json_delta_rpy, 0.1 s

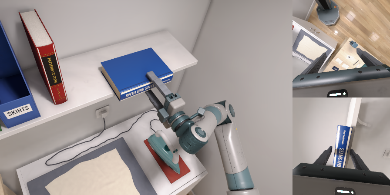R 575 -534 1534, 70 -71 0, 0 0 -100, 76. L 623 238 1479, 0 0 -100, 0 100 0, 128. Camera 540 14 2132, 4 -62 -78, -97 -22 13

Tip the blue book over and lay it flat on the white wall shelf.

{"right": {"position": {"x": -7.8, "y": 9.6, "z": 7.1}}, "left": {"position": {"x": 0.0, "y": -0.1, "z": 0.0}}}
